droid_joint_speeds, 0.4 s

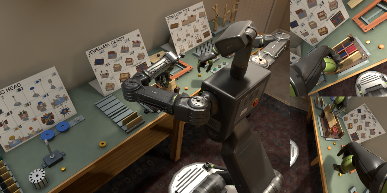R joints 102 88 -110 126 95 -46 -16, 373 -285 127, 2 1 -100, 65 76 2, 18, tips 15 24 124, 16 70 126, 6 43 74, -10 40 66, -22 39 59. L joints 85 20 -85 108 65 -92 88, 427 -2 137, -26 -3 -96, -96 -2 26, 3, tips 15 -38 126, 23 -56 126, 6 -55 127, -10 -41 63, -21 -40 57. Torso joints 394. Base. Camera -391 886 1125, 56 -50 -67, -67 -74 -1

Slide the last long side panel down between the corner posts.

[0.00, 0.00, 0.00, 0.00, 0.00, 0.00, -0.01, 0.81, 0.000, 0.000, 0.000, 0.000, 0.000, 0.000, 0.000, 0.000, 0.000, 0.000, 0.000, 0.000, 0.000, 0.000, 0.000, -0.05, 0.07, 0.00, 0.04, -0.06, 0.13, -0.13, 1.00, 0.000, 0.000, 0.000, 0.000, 0.000, 0.000, 0.000, 0.000, 0.000, 0.000, 0.000, 0.000, 0.000, 0.000, 0.000, 0.000, 0.000, 0.000, 0.000]
